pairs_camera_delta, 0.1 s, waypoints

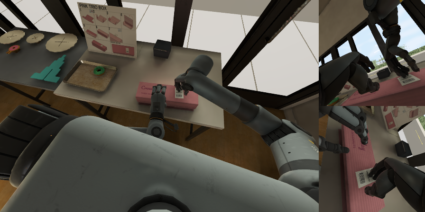R 135 -87 621, 25 57 78, -56 -58 60, 31, tips 17 22 124, 26 69 125, 6 71 125, -15 71 121. L 23 -67 574, 19 -47 86, 12 88 46, 42, tips 17 -18 123, 26 -76 125, 6 -76 125, -15 -76 121. Base. Head 19 64. Camera 613, 0 -44 -90

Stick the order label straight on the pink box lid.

R: position x=+2 y=+2 z=+3 rotation rx=-0.4 ry=+0.0 rz=-0.7 grip=+1 thumb thumb_x=+0 thumb_y=+0 thumb_z=+0 index index_x=+0 index_y=+3 index_z=+1 middle middle_x=+0 middle_y=+0 middle_z=+0 ring ring_x=+0 ring_y=+0 ring_z=+0 | L: position x=+0 y=+0 z=+0 thumb thumb_x=+0 thumb_y=+0 thumb_z=+0 index index_x=+0 index_y=+0 index_z=+0 middle middle_x=+0 middle_y=+1 middle_z=+0 ring ring_x=+0 ring_y=+0 ring_z=+0 | base forward=+0 left=+0 turn_left=+0.0 | head pan=+0.2 tilt=-0.3
